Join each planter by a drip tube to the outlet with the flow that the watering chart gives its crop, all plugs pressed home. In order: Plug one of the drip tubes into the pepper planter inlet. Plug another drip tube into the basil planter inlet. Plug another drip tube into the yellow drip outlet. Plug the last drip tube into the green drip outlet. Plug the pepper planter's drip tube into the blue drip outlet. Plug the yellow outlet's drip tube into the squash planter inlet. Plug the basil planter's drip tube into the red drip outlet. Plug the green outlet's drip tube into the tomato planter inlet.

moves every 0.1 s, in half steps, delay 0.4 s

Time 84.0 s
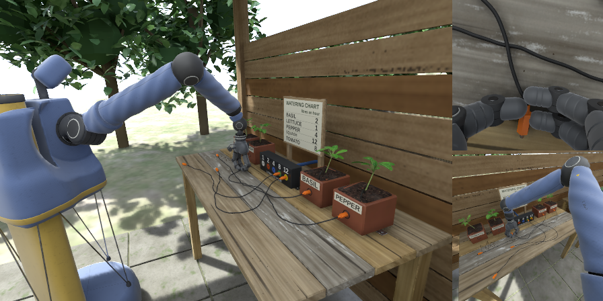C517 R514629579500600501454499589000t500488657i515505658m485513661e463490495

R498464499
R498472499
hold
hold
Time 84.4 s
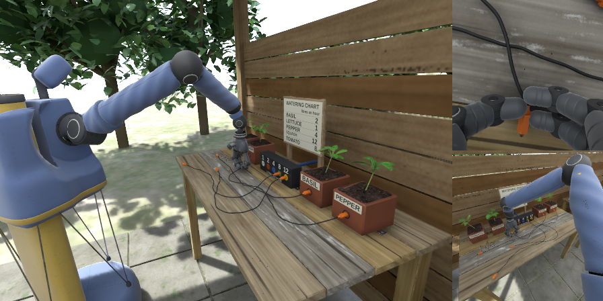C517 R515625579500600501454499589000t500488658i515504659m485512661e462487494

hold
R500476487498500499500
R504454472496502499500
R509436452496502499500
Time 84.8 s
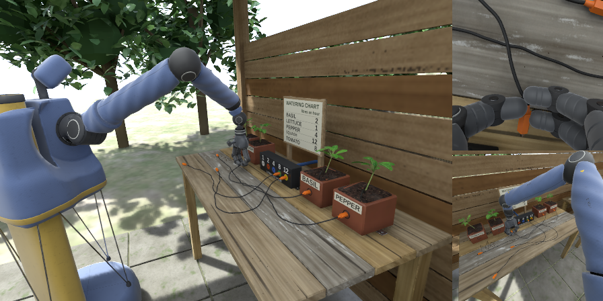C517 R515622579500600501454499589000t500488658i515505659m485512661e461486494

R513432435496502499500
R520440422494502498500e472468471
R522458412494502500500t500509495i500495497m500489494e476472474
R525478405494502500500t500510494i500494497m500487494
